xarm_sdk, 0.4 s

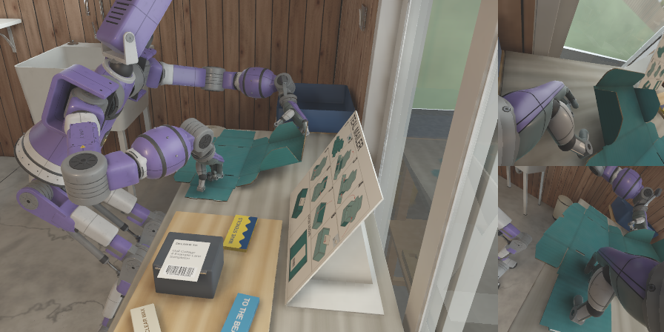R 415 -175 -1, -1 -10 -99, 21 97 -10, 29, tips 16 16 107, 16 77 105, 6 43 74, -10 40 66. L 637 132 41, -39 -75 -54, -91 25 32, 30, tips 16 -16 107, 16 -78 107, 6 -44 74, -10 -40 66. Base. Camera 650 -1244 646, -9 88 -47, 99 11 1
right.set_servo_cartesian([414.6, -175.1, -0.8, -174.3, 0.6, 168.0])
right.set_gripper_position(259)
right.move_thumb(15.7, 16.2, 107.1)
right.move_index(16.3, 77.4, 105.1)
right.move_middle(6.2, 43.5, 74.1)
right.move_ring(-9.7, 40.3, 66.2)
left.set_servo_cartesian([637.4, 132.2, 41.1, 149.1, -51.4, -80.2])
left.set_gripper_position(263)
left.move_thumb(15.8, -16.0, 107.3)
left.move_index(15.9, -77.7, 107.4)
left.move_middle(6.5, -43.7, 74.1)
left.move_ring(-10.0, -40.2, 66.0)
base.move(0.0, 0.0, 0.0)

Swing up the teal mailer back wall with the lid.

right.set_servo_cartesian([413.5, -178.3, -15.3, -171.9, 0.0, 168.2])
right.set_gripper_position(262)
right.move_thumb(15.6, 16.0, 107.7)
right.move_index(15.5, 77.4, 113.5)
right.move_middle(6.2, 43.5, 74.2)
right.move_ring(-9.7, 40.2, 66.3)
left.set_servo_cartesian([636.5, 99.7, 45.0, 142.7, -47.0, -89.9])
left.set_gripper_position(265)
left.move_thumb(15.1, -15.5, 106.8)
left.move_index(15.9, -78.0, 108.1)
left.move_middle(6.5, -43.6, 73.5)
left.move_ring(-10.0, -40.2, 66.1)
base.move(0.0, -0.1, 0.0)
